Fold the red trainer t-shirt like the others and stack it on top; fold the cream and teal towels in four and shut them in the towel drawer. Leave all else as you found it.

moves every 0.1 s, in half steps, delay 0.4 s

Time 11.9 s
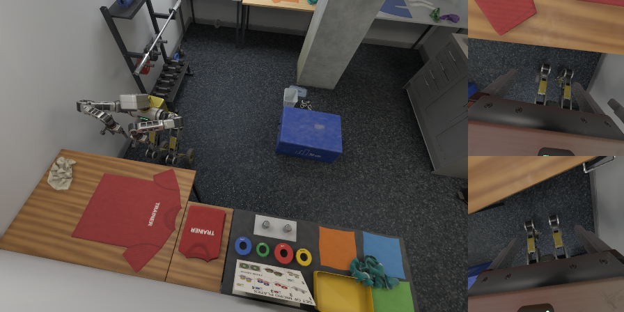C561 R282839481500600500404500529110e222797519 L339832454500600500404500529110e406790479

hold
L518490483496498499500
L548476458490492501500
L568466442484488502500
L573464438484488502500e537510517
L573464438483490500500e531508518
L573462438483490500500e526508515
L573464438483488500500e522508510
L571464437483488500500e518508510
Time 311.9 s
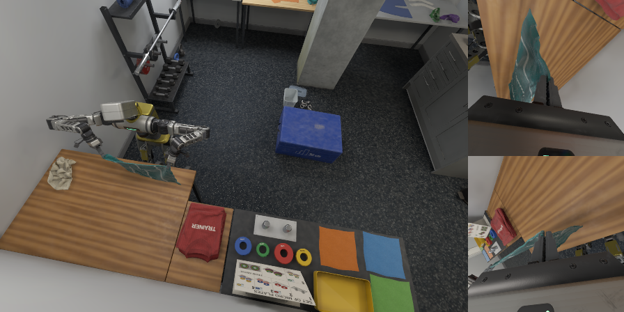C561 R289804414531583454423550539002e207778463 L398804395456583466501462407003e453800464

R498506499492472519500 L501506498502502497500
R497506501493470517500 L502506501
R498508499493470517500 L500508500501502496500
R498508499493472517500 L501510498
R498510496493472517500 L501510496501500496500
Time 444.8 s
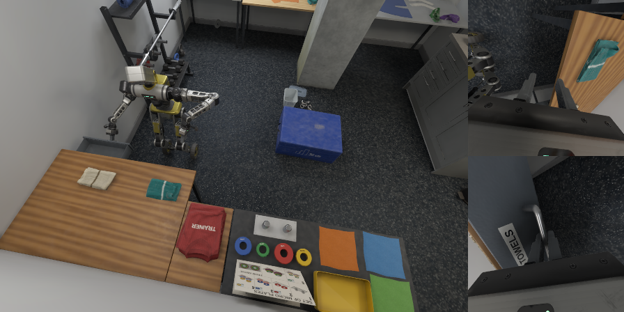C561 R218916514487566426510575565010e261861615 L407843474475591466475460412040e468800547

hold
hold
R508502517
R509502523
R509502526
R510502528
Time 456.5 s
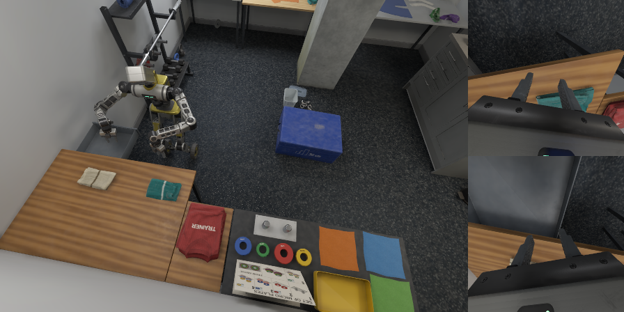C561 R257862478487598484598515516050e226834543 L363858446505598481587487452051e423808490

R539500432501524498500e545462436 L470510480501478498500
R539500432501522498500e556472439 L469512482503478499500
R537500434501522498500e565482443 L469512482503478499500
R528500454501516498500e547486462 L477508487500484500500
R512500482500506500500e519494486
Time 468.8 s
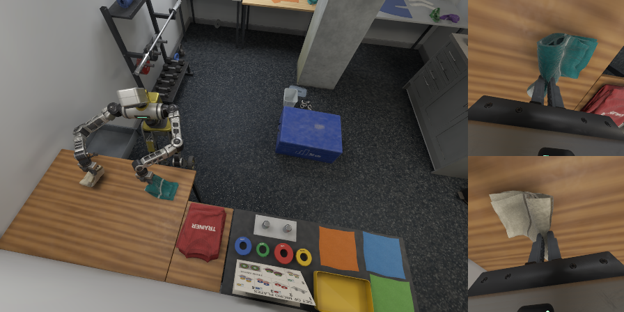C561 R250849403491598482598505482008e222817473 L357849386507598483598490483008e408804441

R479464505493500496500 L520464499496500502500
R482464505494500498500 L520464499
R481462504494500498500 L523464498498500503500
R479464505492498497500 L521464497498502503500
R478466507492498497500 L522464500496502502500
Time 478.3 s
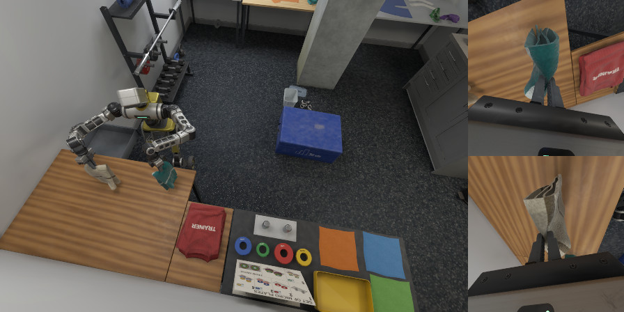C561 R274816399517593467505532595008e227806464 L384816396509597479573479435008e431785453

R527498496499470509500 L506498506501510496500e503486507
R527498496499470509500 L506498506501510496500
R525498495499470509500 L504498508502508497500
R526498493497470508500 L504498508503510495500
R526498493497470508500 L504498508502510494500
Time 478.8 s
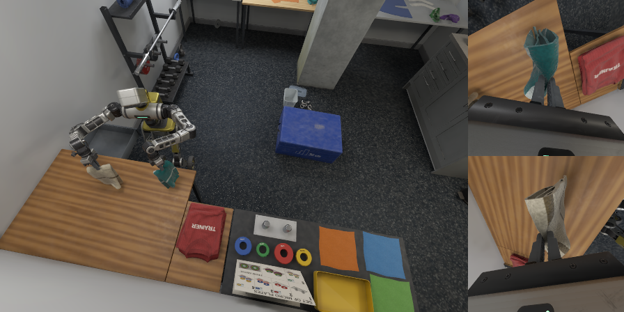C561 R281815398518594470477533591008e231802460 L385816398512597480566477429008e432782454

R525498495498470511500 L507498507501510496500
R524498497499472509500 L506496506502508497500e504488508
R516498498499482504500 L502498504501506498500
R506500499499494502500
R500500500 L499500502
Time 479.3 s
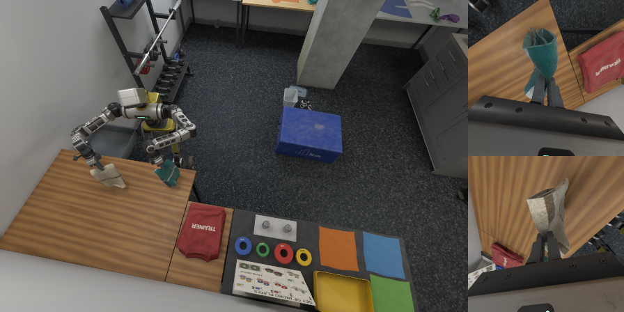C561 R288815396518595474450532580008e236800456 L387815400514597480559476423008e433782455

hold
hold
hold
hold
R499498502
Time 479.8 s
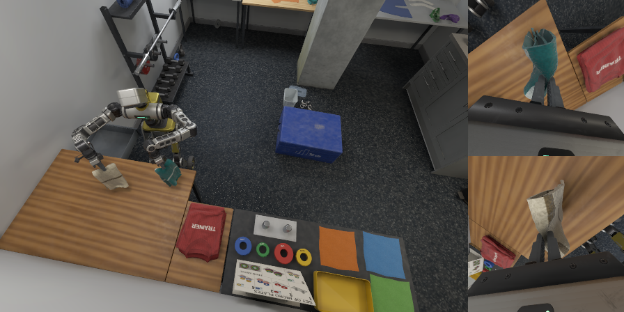C561 R290815396518595475443531576008e238800455 L387815401514597480558476422008e433780456

hold
hold
R500500500
hold
hold
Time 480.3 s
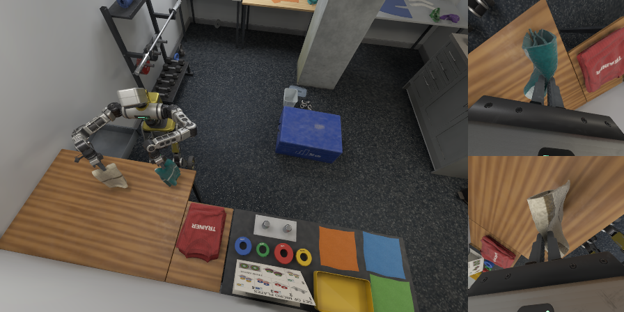C561 R290815396518595475444531576008e238800455 L387815401514597480558476422008e433780456

B497500499
B488500495
B474500490
B460501485
B450501482
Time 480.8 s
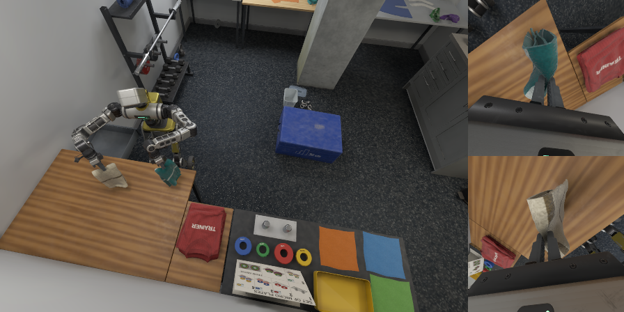C561 R290815396518595474444531576008e238800455 L387815401514597480558476422008e433780456

B443501479
R499500502 B439501477
B439501477
R499498502 B444501478
B452501481
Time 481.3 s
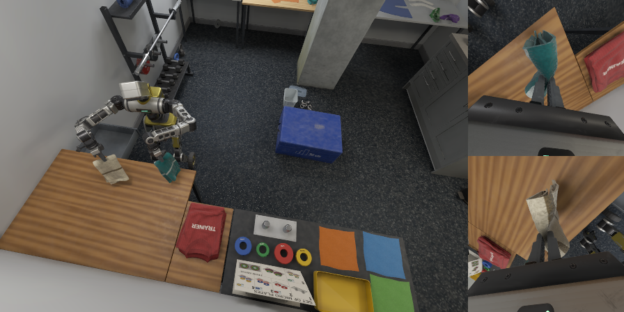C561 R284815421517595473448531579008e235800483 L381815420513597480553476419008e430780472

R501500496 B462501485
B474500490
B488500495
B498500495
B502500486
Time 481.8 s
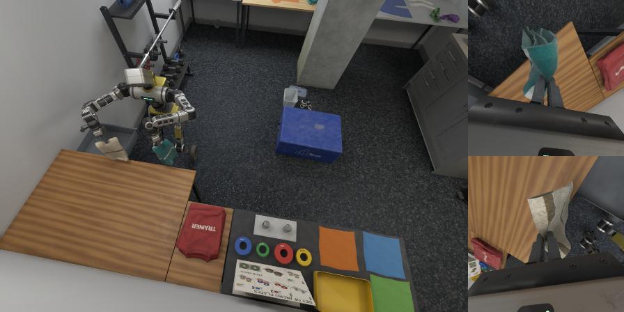C561 R277815454515595472454532583008e233800520 L374815446511597478547475415008e428780494

R500502500 B501500472
L497498501 B500500459
R496500502 L497498501 B499500448
R497500501 L497500501501502498500 B500500439
B500500432
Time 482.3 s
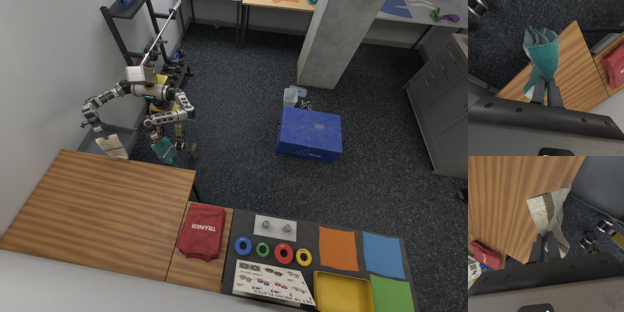C561 R272815460513595472458531585008e231800528 L368815446510597478542476413008e424780492

R499498502500502500500 B500500428
R499498502 B499500425
L500498500 B499500424
B500500426
B500500431
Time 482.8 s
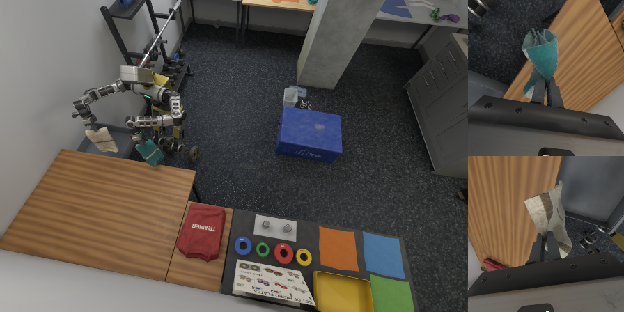C561 R248815477507595470476531592008e223800549 L340815444506597477523476406008e406780479

B500500437
B500500445
B500500455
R501500498 B500500467
L503500499 B500500479
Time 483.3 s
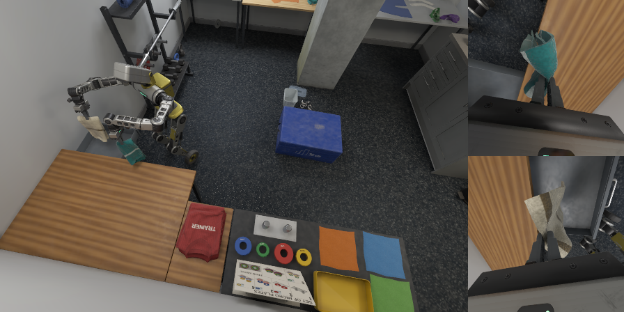C561 R223815507498595469503531595007e219800583 L302815450500597476496476403008e375780465

hold
R502500497 L504500498
hold
hold
hold
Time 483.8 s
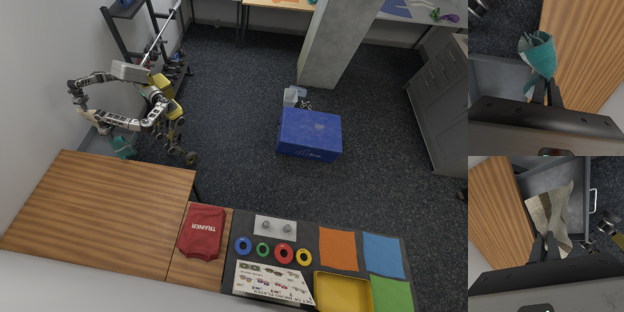C561 R214815523494595469515531594007e221800601 L285815456496597476483476404008e357780461

hold
hold
hold
hold
R500500500
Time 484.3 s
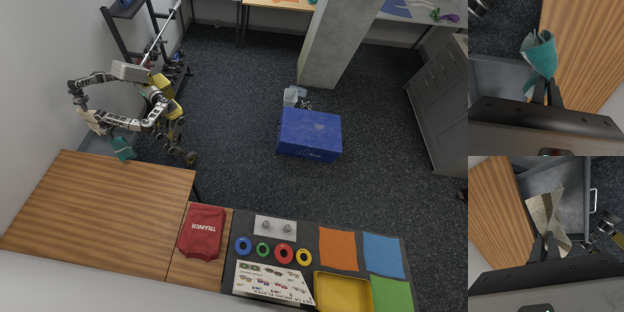C561 R215815522494595469515531594007e221800601 L286815456496597476484476404008e358780461

hold
hold
hold
hold
hold
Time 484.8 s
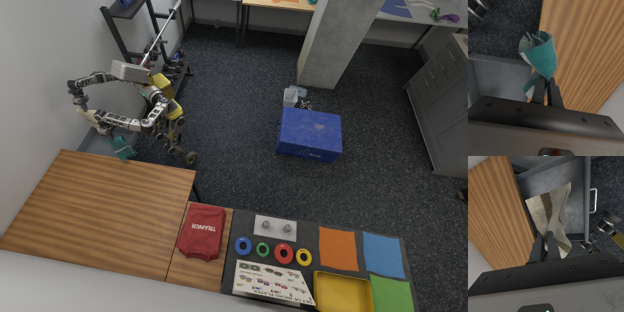C561 R215815522494595469515531594007e221800601 L286815456496597476484476404008e358780461

hold
hold
hold
hold
hold
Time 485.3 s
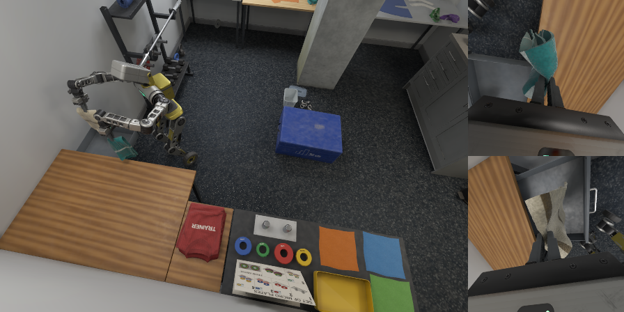C561 R215815522494595469515531594007e221800601 L286815456496597476484476404008e358780461

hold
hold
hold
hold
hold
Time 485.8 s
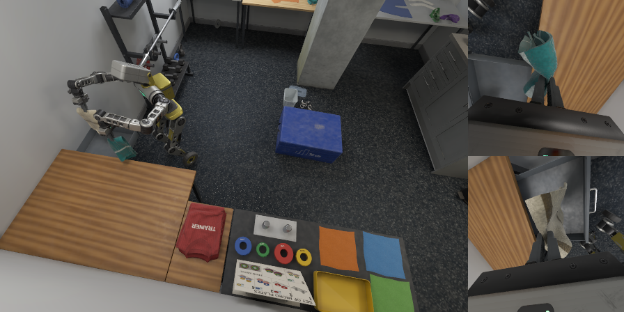C561 R215815522494595469515531594007e221800601 L286815456496597476484476404008e358780461

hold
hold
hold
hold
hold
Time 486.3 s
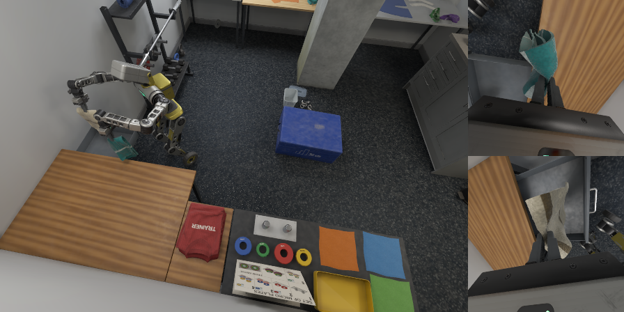C561 R215815522494595469515531594007e221800601 L286815456496597476484476404008e358780461

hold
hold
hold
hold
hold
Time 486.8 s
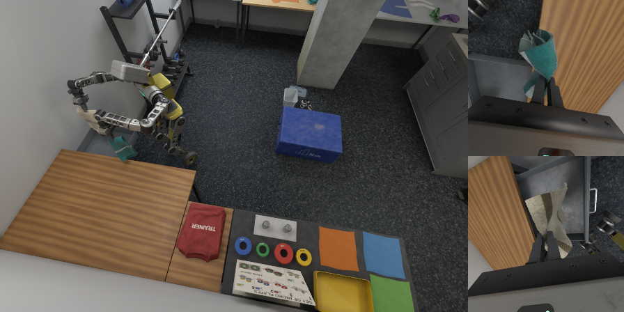C561 R215815522494595469515531594007e221800601 L286815456496597476484476404008e358780461

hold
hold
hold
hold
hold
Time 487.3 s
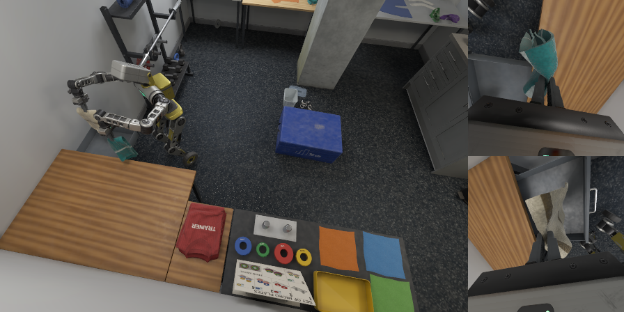C561 R215815522494595469515531594007e221800601 L286815456496597476484476404008e358780461

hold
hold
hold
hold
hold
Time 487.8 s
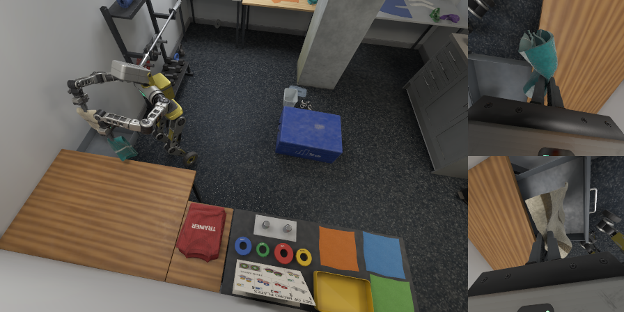C561 R215815522494595469515531594007e221800601 L286815456496597476484476404008e358780461

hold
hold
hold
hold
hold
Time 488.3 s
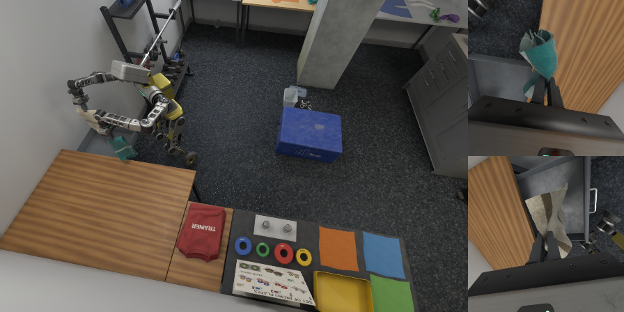C561 R215815522494595469515531594007e221800601 L286815456496597476484476404008e358780461

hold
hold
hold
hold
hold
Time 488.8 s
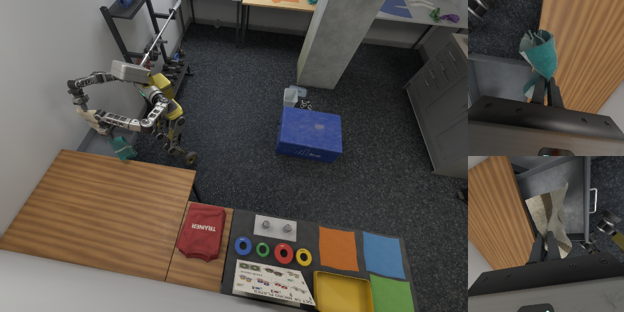C561 R215815522494595469515531594007e221800601 L286815456496597476484476404008e358780461

R498500499
R488504489497502501500
R476510479496502502500
R471512475496500502500
R472510474496500502500
R471510475493502503500
R471512475
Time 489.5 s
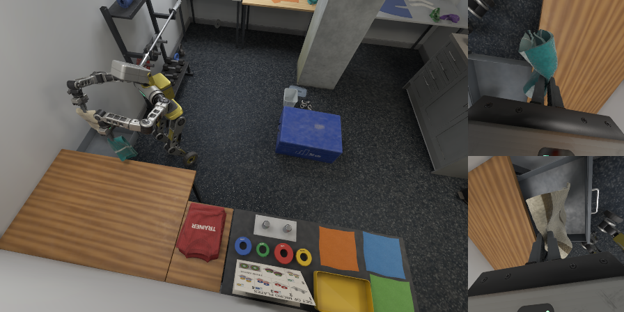C561 R213816521494595468515533593007e221800601 L286815456496597476484476404008e358780461

R471512475496500502500
R470510473495500504500
R472510474493502503500
R471512475493502503500
R471512475493502503500
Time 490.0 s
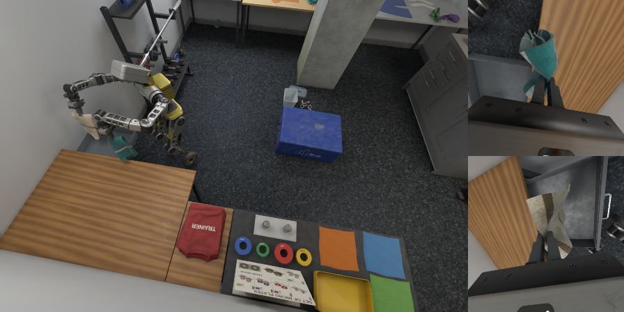C561 R205819514492593465515536592007e222801597 L286815456496597476484476404008e358780461

R472512474495502504500
R475512473495500504500
R477514473493500503500
R482520473493500503500
R487524472494500501500
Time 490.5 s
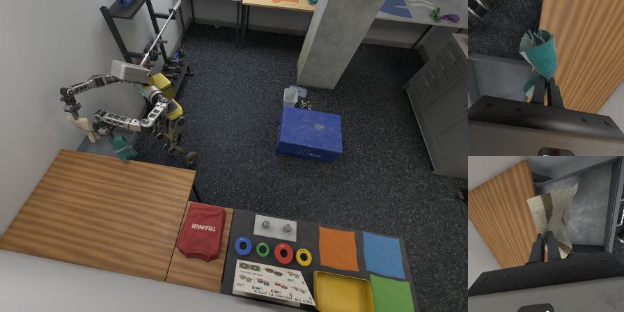C561 R197822507489591460514541590007e223801592 L286815456496597476484476404008e358780461

R490524472493500500500
R493526471492500502500
R493528471492502502500
R496528471492500502500
R496528471492500502500
